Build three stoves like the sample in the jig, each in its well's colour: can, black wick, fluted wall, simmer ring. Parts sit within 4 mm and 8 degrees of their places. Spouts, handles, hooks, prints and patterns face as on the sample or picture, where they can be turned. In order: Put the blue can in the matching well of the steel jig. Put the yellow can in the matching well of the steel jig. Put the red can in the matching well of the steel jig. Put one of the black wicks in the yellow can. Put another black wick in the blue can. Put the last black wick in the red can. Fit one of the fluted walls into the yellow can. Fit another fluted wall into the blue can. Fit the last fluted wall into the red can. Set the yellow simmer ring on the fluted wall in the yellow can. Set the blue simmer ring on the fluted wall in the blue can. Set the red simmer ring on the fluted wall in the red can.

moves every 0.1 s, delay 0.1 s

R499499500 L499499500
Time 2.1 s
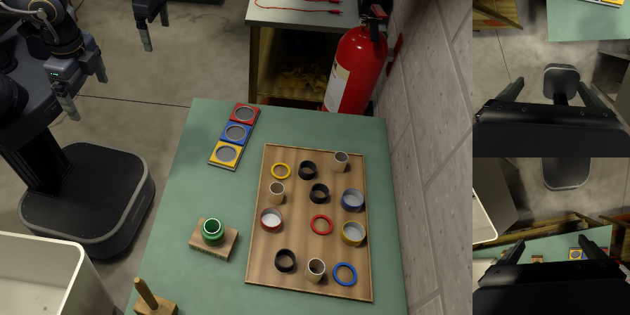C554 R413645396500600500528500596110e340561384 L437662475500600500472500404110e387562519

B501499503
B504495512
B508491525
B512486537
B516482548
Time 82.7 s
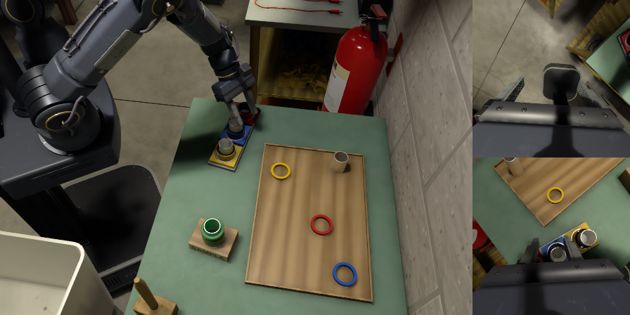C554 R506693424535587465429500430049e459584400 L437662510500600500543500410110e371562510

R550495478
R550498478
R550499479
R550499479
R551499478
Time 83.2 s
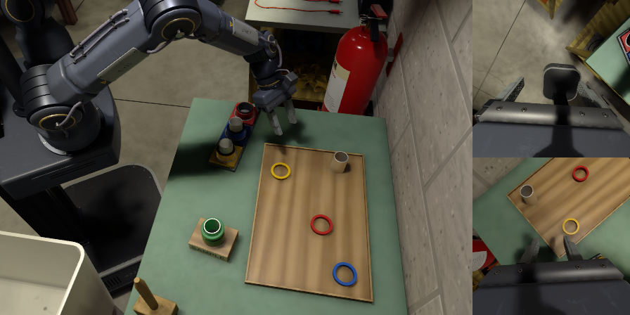C554 R533692413535587465429500430049e466592393 L437662510500600500543500410110e371562510

R550500478499499500500
R550502478
R548505480
R544508482
R535511485
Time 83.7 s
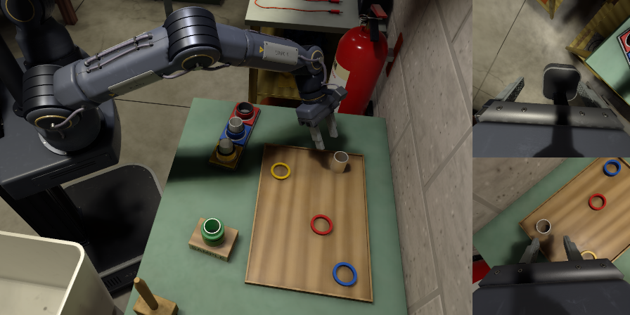C554 R556694402534587464429499429049e473604392 L437662510500600500543500410110e371562510

R523512490
R512511496
R504507499
R500504500
hold
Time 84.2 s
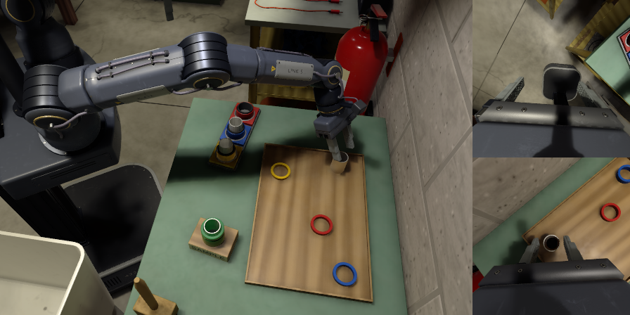C554 R565700398535587464429499429049e477618393 L437662510500600500543500410110e371562510

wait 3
R499499500
hold
hold
R499506500
R499513501
R499517500501500499500
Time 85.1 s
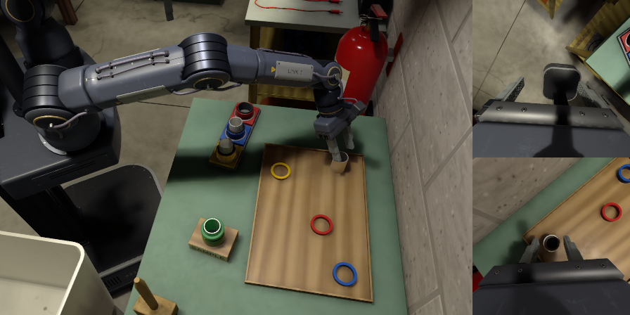C554 R565701398535587464429499429049e478618393 L437662510500600500543500410110e371562510

R499514500
R498508500
hold
hold
R499499500500500500486
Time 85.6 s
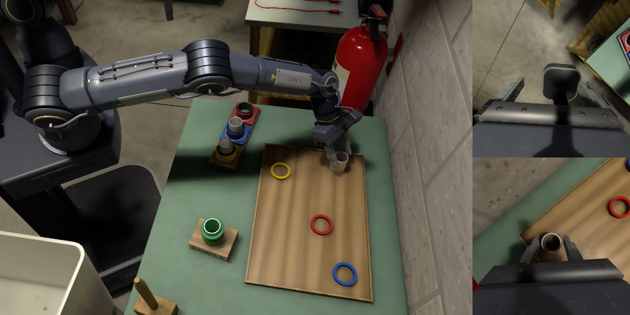C554 R565707399536587465430501429049e478622393 L437662510500600500543500410110e371562510

hold
hold
hold
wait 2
R499497500
R498489500
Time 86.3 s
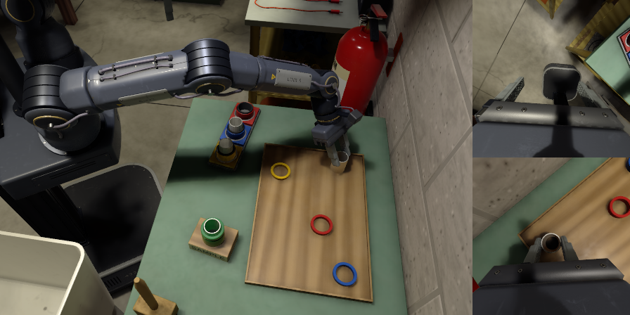C554 R565707399536587465429500429038e478622393 L437662510500600500543500410110e371562510

R496479502499500501500
R488467508
R478461517e489465498
R467465524
R459475530500499500500
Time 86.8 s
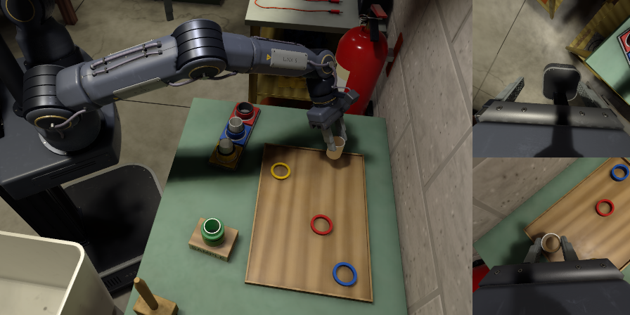C554 R557692405535587464430500429038e474607393 L437662510500600500543500410110e371562510

R455484534
R454490535500499500500
R453495536
R453497535500499500500
R453499535
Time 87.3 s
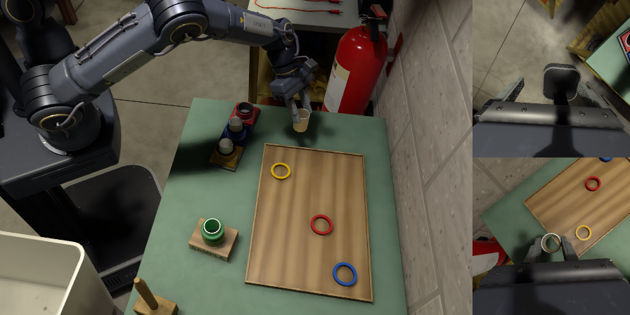C554 R534687424537586465431500427038e465592399 L437662510500600500543500410110e371562510

R454500534501499500500e490490514
R453502536
R454504534500499501500
R455507534500499501500
R459509531500499500500
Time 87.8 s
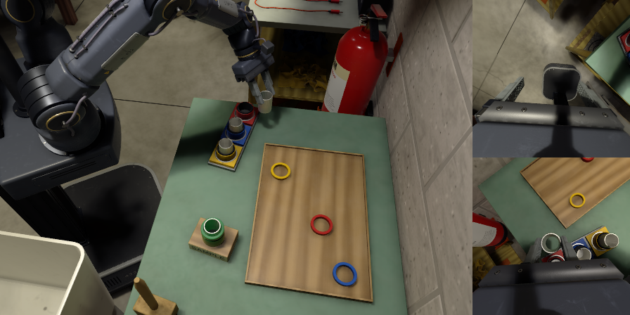C554 R510689442537587466432500426038e460587409 L437662510500600500543500410110e371562510

R469511523500499500500
R480511514
R490510506
R496507502
R499503500
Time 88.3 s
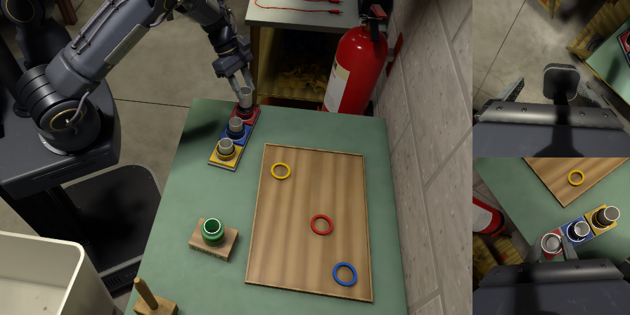C554 R501694450537586467433500426038e459589416 L437662510500600500543500410110e371562510

hold
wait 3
R499504500
R499509500
R499513500
R499515499
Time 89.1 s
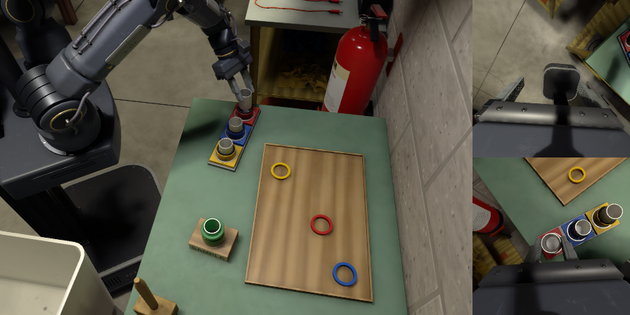C554 R501697450537587467433500426038e460591417 L437662510500600500543500410110e370562510

R499518499
R499518499
R498514500
R498509499
R499504499
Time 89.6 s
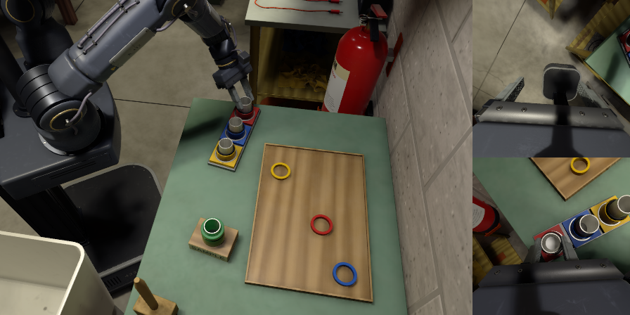C554 R500705450537586467433500426038e461595420 L437662510500600500543500410110e371562510

hold
hold
hold
R499500499500500500511
hold
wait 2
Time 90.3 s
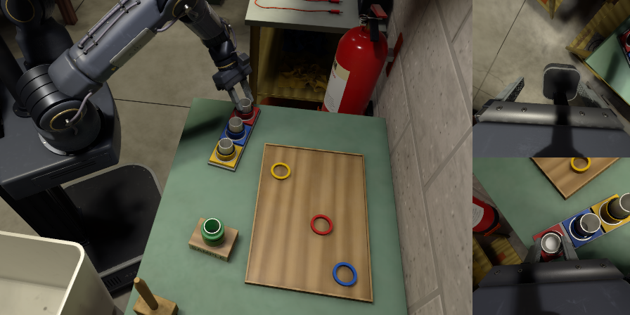C554 R500705450538586467433500426039e462596420 L437662510500600500543500410110e371562510

hold
R500497500
R500490500
R500481498e499491489
R505474486e498484479
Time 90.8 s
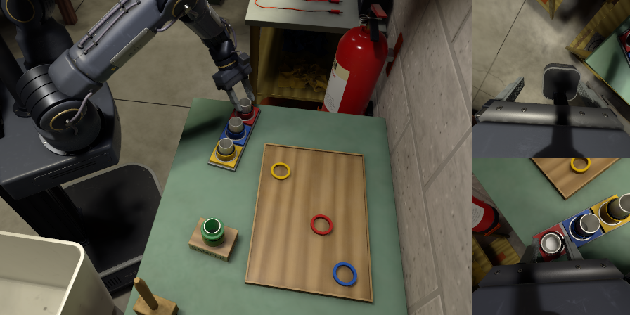C554 R500703450538586467433500426049e461594418 L437662510500600500543500410110e370562510

R513472472500500500516
R519480459
R521491452
R522497449
R523499449
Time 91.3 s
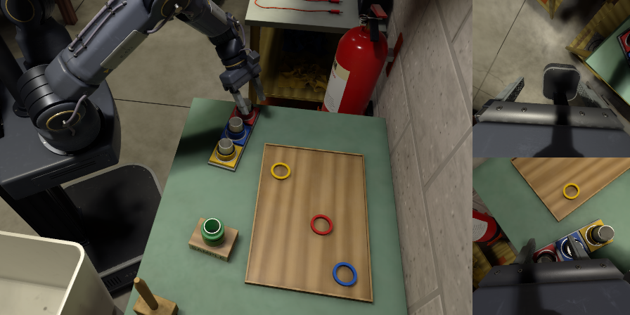C554 R509694431537587467433500426065e460586402 L437662510500600500543500410110e371562510

R523499449500499500500
R523500448
R522505450
R521512452
R516524463e513516485
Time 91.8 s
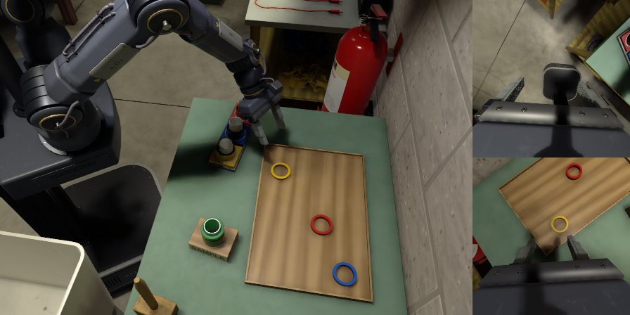C554 R521695405537587467434500425065e461586388 L437662510500600500543500410110e371562510

R511533476
R505531487
R501522495
R500512499
R499508500
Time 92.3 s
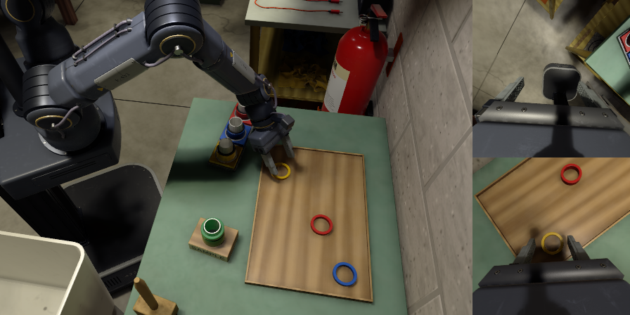C554 R525710395537587467434500425065e468594388 L437662510500600500543500410110e371562510

R499503500500500500500
hold
hold
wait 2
R499504500
R498509500
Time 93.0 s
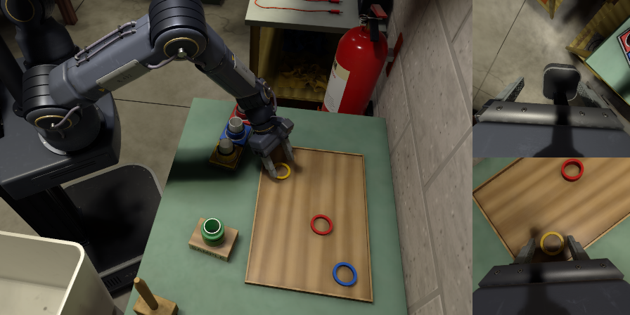C554 R525711395537587467434500425065e468595388 L437662510500600500543500410110e371562510

R498511499
R499510500
R499506500
hold
hold
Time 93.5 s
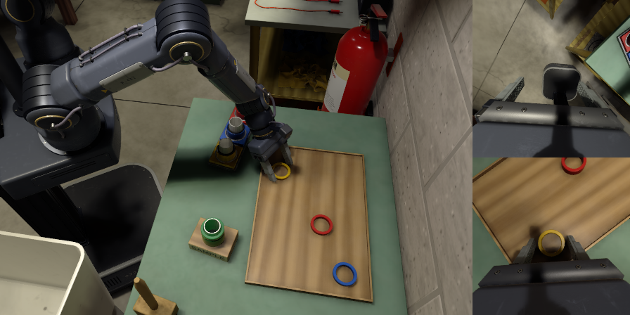C554 R525716395537587467434500425065e470598389 L437662510500600500543500410110e371562510

R499499500500500500486
hold
hold
hold
R499497500
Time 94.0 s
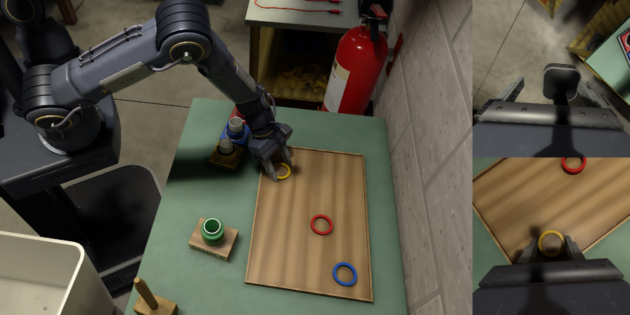C554 R525716395537587467434500425054e470598389 L437662510500600500543500410110e371562510

R499489500
R498478501
R493463503
R485453505
R472455509500499500500
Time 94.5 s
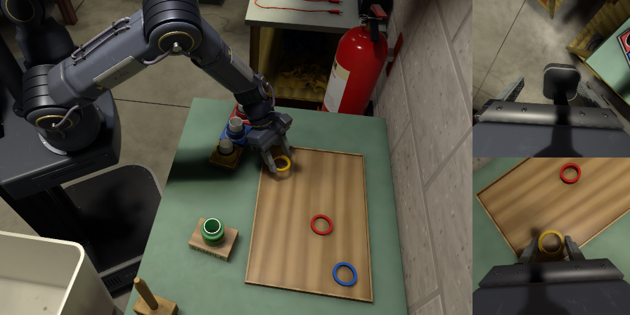C554 R522702396538587467434500425054e463588386 L437662510500600500543500410110e371562510

R460464514
R452479517500499500500
R447491519
R447501519499499500500e491492509
R449507518e496497511
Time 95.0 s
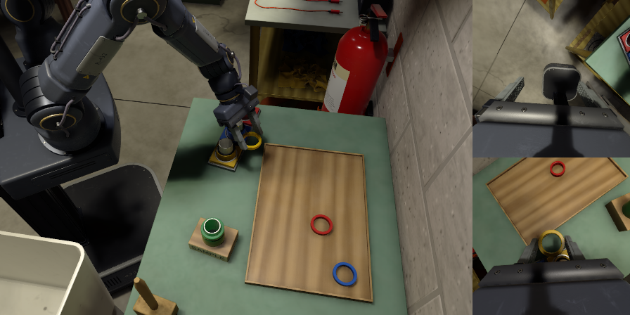C554 R498692406539586468436500423054e452576388 L437662510500600500543500410110e371562510

R463511512500499501500e501501513
R475512508e505504513
R488511504e506506509
R495508502e505506505
R498504500
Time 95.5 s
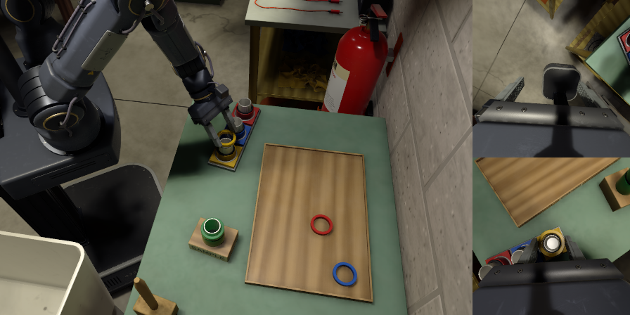C554 R486698410538587468436500423054e453578393 L437662510500600500543500410110e371562510

hold
hold
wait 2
R500503499
R500507499
R499510499500499499500
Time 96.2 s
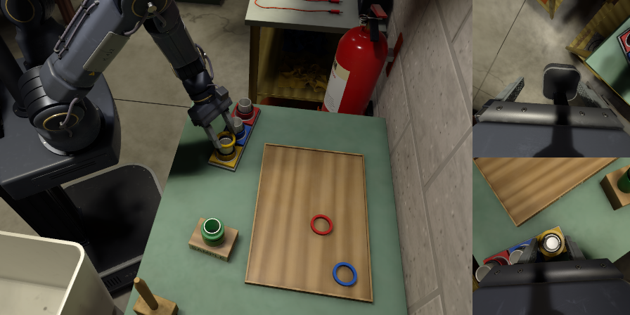C554 R486699410538587468436500423054e455579394 L437662510500600500543500410110e371562510

R499511500
R499512500
R499511500
R499508500
R499505500
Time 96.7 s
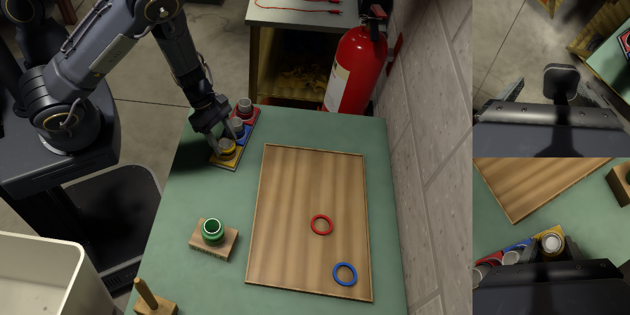C554 R486705410539586469437500422054e458582396 L437662510500600500543500410110e371562510

hold
hold
hold
R499500500500500500511
hold
hold
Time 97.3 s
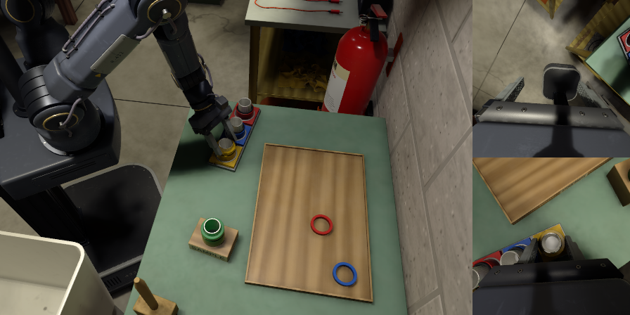C554 R486706410539586469437500422054e459584397 L437662510500600500543500410110e371562510

hold
R500494499
R500485499
R505478493
R515475480
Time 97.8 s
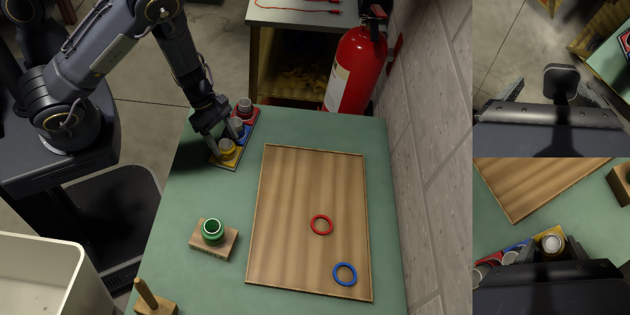C554 R487702409539587469437500422065e456580394 L437662510500600500543500410110e371562510

R525479468500501500500
R531486460500502500500
R533492457500503500500
R534495457500503500500
R535495456500504500500
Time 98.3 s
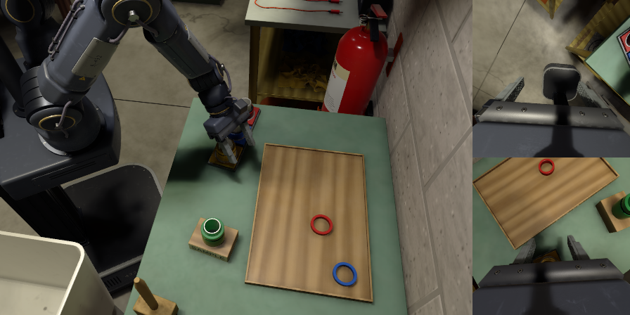C554 R501695391538587467435500424065e451576381 L437662510500600500543500410110e371562510

R535497456500505500500
R535498456500506499500
R534499456500506499500
R534498456500506500500
R534499456500506500500
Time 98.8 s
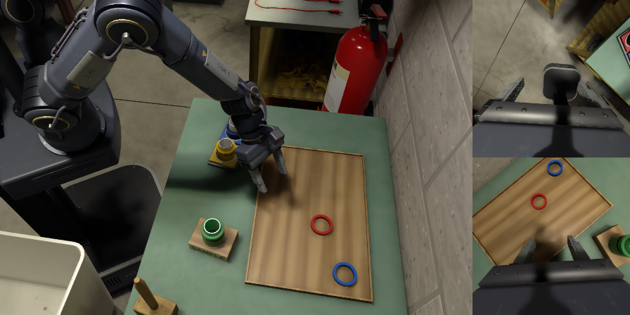C554 R518694370535587465429500430065e454580374 L437662510500600500543500410110e371562510

R534500457500506500500
R534501457499505499500
R534503457499505499500e515527481
R534505458500506499500
R533508457500506500500
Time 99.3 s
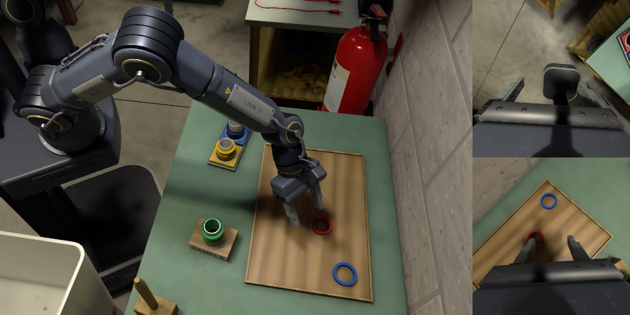C554 R536695347531587461422500438065e460591365 L437662510500600500543500410110e371562510

R533511458500505500500
R531517461500505499500
R527522467500505499500
R520524475499504499500
R511521486499502499500
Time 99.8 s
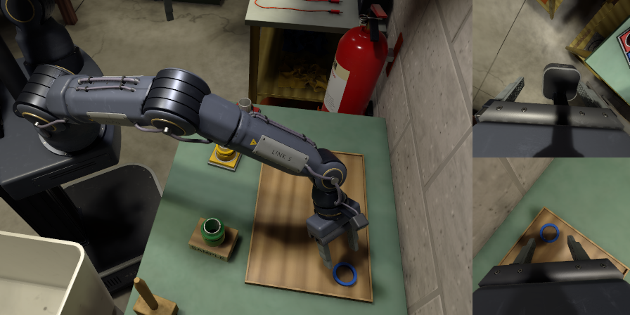C554 R554704324526587458415500447065e471618357 L438662510500600500543500410110e371562510

R504515495499501499500
R501509499
R500504501
R500501501500500500500
hold
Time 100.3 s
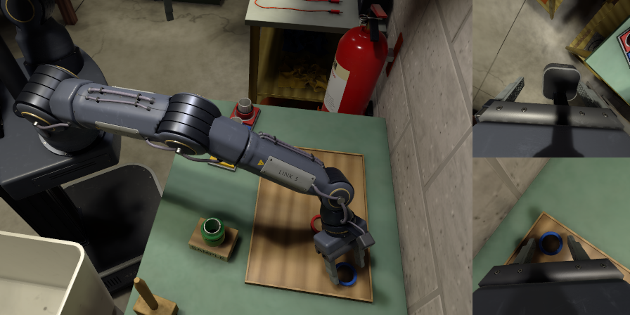C554 R556711321526587457414500449065e472624358 L437662510500600500543500410110e371562510

hold
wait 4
R498497501
hold
hold
hold
